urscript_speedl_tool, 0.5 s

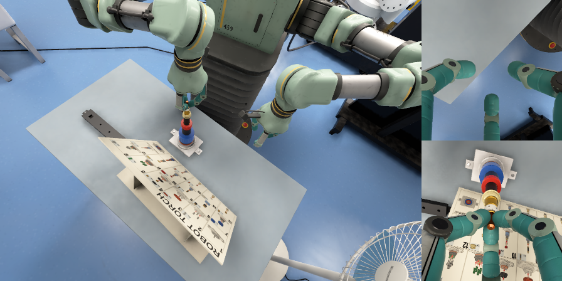R -11 470 334, 0 100 0, 58 0 -81, 3, tips 0 -10 146, 7 6 145, -9 4 146. L 228 544 283, 0 100 1, -55 -1 84, 41, tips 0 28 146, 25 -14 146, -25 -14 146. Base. Camera 744, 11 90 42, 99 -12 0

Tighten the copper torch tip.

speedl(in_tool([-0.001, -0.001, 0.001, 0.00, 0.00, -1.10]), a=5) # right
rq_move(234) # right
set_thumb([0.000, -0.027, 0.010]) # right
set_index([0.030, 0.009, 0.012]) # right
set_middle([-0.026, 0.023, 0.013]) # right
speedl(in_tool([0.000, 0.000, 0.000, 0.00, 0.00, 0.00]), a=5) # left
rq_move(181) # left
set_thumb([0.000, 0.000, 0.000]) # left
set_index([0.000, 0.000, 0.000]) # left
set_middle([0.000, 0.000, 0.000]) # left
set_base([0.000, 0.000, 0.000])
